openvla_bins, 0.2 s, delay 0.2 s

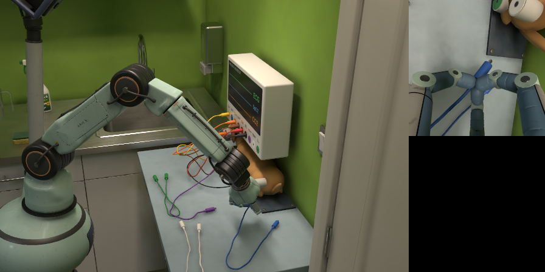R 150 220 1441, 29 55 78, 96 -17 -24, 2, tips 0 -11 132, 6 3 130, -8 5 132. Camera 887, -1 -90 -43

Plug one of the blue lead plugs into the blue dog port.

104 100 139 112 132 147 0 128 130 127 125 126 126 130 127 126
